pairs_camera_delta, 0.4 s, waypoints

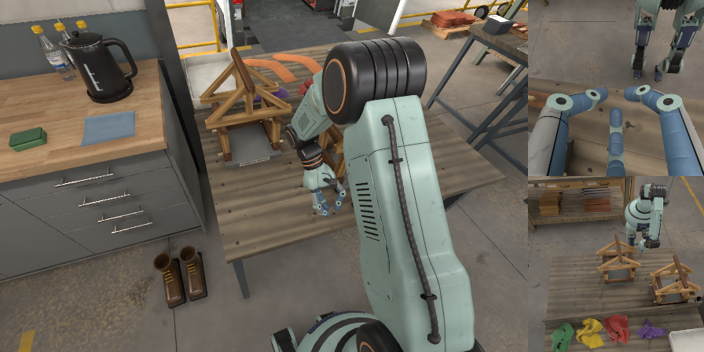R 203 99 747, 39 87 31, -89 28 36, 25, tips 0 -20 146, 18 10 146, -18 10 146. Base. Head -17 53. Camera 1526, 0 -61 -80

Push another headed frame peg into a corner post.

position x=+11 y=+0 z=-25 rotation rx=+16.6 ry=-8.9 rz=+25.0 grip=+1 thumb thumb_x=+0 thumb_y=+0 thumb_z=+0 index index_x=+0 index_y=+0 index_z=+0 middle middle_x=+0 middle_y=+0 middle_z=+0 | base forward=+0 left=+0 turn_left=+0.0
